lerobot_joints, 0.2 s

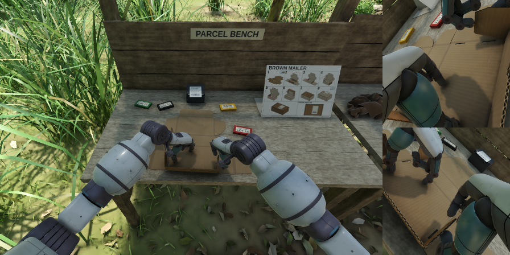R joints 22 31 -31 111 24 -66 17, 597 -125 60, 4 2 -100, 93 38 5, 17, tips 23 32 133, 26 84 135, 9 54 93. L joints 33 23 -37 92 43 -63 -17, 652 39 23, 1 0 -100, -64 77 0, 50, tips 21 -9 153, 21 -104 154, 8 -54 93. Torso joints 564. Base. Head 0 46. Camera 110 0 766, 70 0 -71, 0 -100 0
{"right_j1.pos": 21.7, "right_j2.pos": 31.4, "right_j3.pos": -31.2, "right_j4.pos": 110.9, "right_j5.pos": 24.1, "right_j6.pos": -65.9, "right_j7.pos": 17.2, "right_grip.pos": 14, "right_thumb_x.pos": 23.2, "right_thumb_y.pos": 31.7, "right_thumb_z.pos": 133.5, "right_index_x.pos": 25.6, "right_index_y.pos": 84.0, "right_index_z.pos": 134.9, "right_middle_x.pos": 8.6, "right_middle_y.pos": 54.4, "right_middle_z.pos": 93.1, "left_j1.pos": 33.0, "left_j2.pos": 22.9, "left_j3.pos": -36.7, "left_j4.pos": 92.1, "left_j5.pos": 43.2, "left_j6.pos": -63.5, "left_j7.pos": -17.3, "left_grip.pos": 42, "left_thumb_x.pos": 21.2, "left_thumb_y.pos": -9.1, "left_thumb_z.pos": 153.4, "left_index_x.pos": 21.4, "left_index_y.pos": -104.2, "left_index_z.pos": 154.5, "left_middle_x.pos": 8.0, "left_middle_y.pos": -54.5, "left_middle_z.pos": 92.8, "t1.pos": 563.8, "forward.pos": 0.0, "left.pos": 0.0, "turn_left.pos": 0.0, "pan.pos": 0.0, "tilt.pos": 45.8}

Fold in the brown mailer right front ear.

{"right_j1.pos": 22.9, "right_j2.pos": 29.6, "right_j3.pos": -32.9, "right_j4.pos": 111.2, "right_j5.pos": 23.3, "right_j6.pos": -66.8, "right_j7.pos": 16.6, "right_grip.pos": 13, "right_thumb_x.pos": 24.1, "right_thumb_y.pos": 33.0, "right_thumb_z.pos": 132.7, "right_index_x.pos": 25.5, "right_index_y.pos": 83.2, "right_index_z.pos": 134.9, "right_middle_x.pos": 8.7, "right_middle_y.pos": 54.3, "right_middle_z.pos": 92.6, "left_j1.pos": 32.4, "left_j2.pos": 22.7, "left_j3.pos": -36.8, "left_j4.pos": 90.6, "left_j5.pos": 43.3, "left_j6.pos": -61.2, "left_j7.pos": -18.7, "left_grip.pos": 39, "left_thumb_x.pos": 23.1, "left_thumb_y.pos": -15.1, "left_thumb_z.pos": 154.3, "left_index_x.pos": 22.2, "left_index_y.pos": -108.6, "left_index_z.pos": 154.6, "left_middle_x.pos": 8.0, "left_middle_y.pos": -54.5, "left_middle_z.pos": 92.9, "t1.pos": 561.7, "forward.pos": -0.1, "left.pos": -0.1, "turn_left.pos": 0.0, "pan.pos": -0.1, "tilt.pos": 45.8}
